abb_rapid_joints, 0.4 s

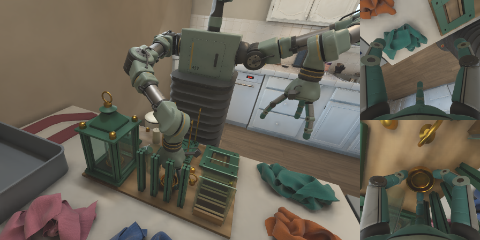R joints 86 -2 -116 60 -102 78 -143, 555 37 33, 0 0 -100, 100 4 0, 58, tips 0 -36 147, 33 19 146, -33 19 146. L joints -16 118 15 129 -95 84 -71, 336 374 262, 0 0 -100, 0 -100 0, 142, tips 0 82 147, 71 -41 147, -71 -41 147. Torso joints 392. Base. Camera 963 186 530, -83 -27 -50, -36 93 9
T_ROB_R: MoveAbsJ [86.4,-2.2,-115.8,60.4,-102.0,77.8,-142.8], vmax, fine, tool0;
T_ROB_R: g_MoveTo 58.3;
T_ROB_R: Set_thumb [0.0,-36.1,146.7];
T_ROB_R: Set_index [32.6,18.9,146.3];
T_ROB_R: Set_middle [-32.6,18.9,146.3];
T_ROB_L: MoveAbsJ [-16.4,118.2,15.4,128.9,-94.6,84.4,-70.9], vmax, fine, tool0;
T_ROB_L: g_MoveTo 142.1;
T_ROB_L: Set_thumb [0.0,82.0,146.6];
T_ROB_L: Set_index [71.1,-41.0,146.5];
T_ROB_L: Set_middle [-71.1,-41.0,146.5];
Set_torso [392.1];
Set_base [0.0,0.0,0.0];

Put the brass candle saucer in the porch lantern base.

T_ROB_R: MoveAbsJ [95.1,0.2,-112.2,66.8,-100.7,85.1,-143.5], vmax, fine, tool0;
T_ROB_R: g_MoveTo 43.5;
T_ROB_R: Set_thumb [0.0,-24.3,143.7];
T_ROB_R: Set_index [18.5,10.2,142.3];
T_ROB_R: Set_middle [-18.4,10.4,142.4];
T_ROB_L: MoveAbsJ [-16.3,118.2,15.4,129.0,-94.6,84.4,-70.9], vmax, fine, tool0;
Set_base [0.0,0.1,0.0];
